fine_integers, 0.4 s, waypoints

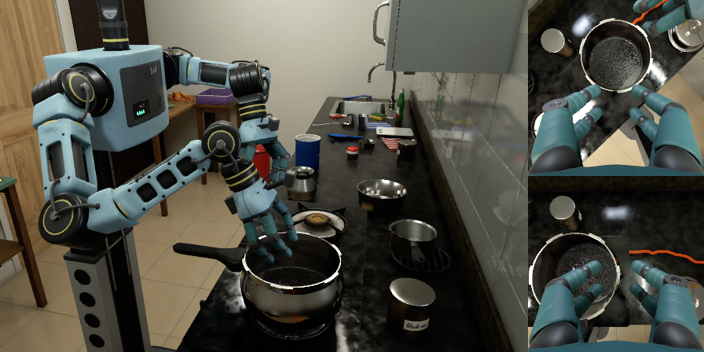R 546 -315 334, 47 0 -88, -1 -100 0, 40, tips 18 -28 131, 19 28 131, -19 28 131, -19 -28 131. L 474 -138 388, 25 -26 -93, -71 -70 0, 40, tips 19 28 131, 19 -28 131, -19 -28 131, -19 28 130. Base. Camera 676 -931 735, -23 89 -38, 97 25 -1
54581,-31494,33385,30440,-132,7654,3971,1844,-2792,13118,1857,2799,13099,-1857,2774,13079,-1857,-2781,13074,47401,-13837,38793,27217,-11411,5132,3994,1867,2812,13084,1857,-2802,13080,-1857,-2794,13057,-1857,2806,13042,0,0,0

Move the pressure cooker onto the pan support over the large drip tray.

54574,-31428,29191,30504,-144,7524,3981,1844,-2794,13034,1857,2840,13090,-1857,2775,13074,-1857,-2855,13062,51075,-12662,33945,29392,-6038,6405,4005,1867,2818,13080,1857,-2812,13074,-1857,-2804,13050,-1857,2810,13032,-16,-12,2
